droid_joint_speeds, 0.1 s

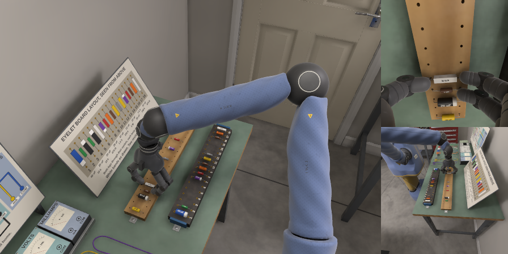R joints -20 135 23 113 -55 44 -30, 654 -392 876, -1 21 -98, -100 8 3, 43, tips 0 -33 158, 15 33 160, -15 30 159. Torso joints 354. Base. Camera 232 147 1945, 28 -60 -75, -91 -42 0

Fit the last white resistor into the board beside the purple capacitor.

[0.02, 0.02, 0.00, -0.03, -0.02, 0.04, -0.01, 0.82, 0.000, 0.000, 0.000, 0.000, -0.011, -0.002, 0.000, 0.000, 0.000, 0.000, 0.000, 0.000, 0.00]
